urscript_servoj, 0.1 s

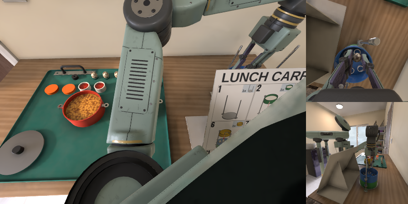R joints 32 117 84 83 61 110 -15, 345 -479 135, 5 19 -98, 97 -25 0, 24. Torso joints 619. Base. Head -33 55. Camera 217 -39 437, 48 -31 -82, -54 -84 0
servoj([0.5644, 2.0475, 1.4606, 1.4493, 1.0567, 1.9114, -0.2622])
rq_move(204)
set_torso([0.619])
set_base([0.000, 0.000, 0.0000])
set_head([-0.5758, 0.9582])

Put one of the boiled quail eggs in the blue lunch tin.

servoj([0.5527, 2.0179, 1.4807, 1.4939, 1.0775, 1.8728, -0.2768])
rq_move(207)
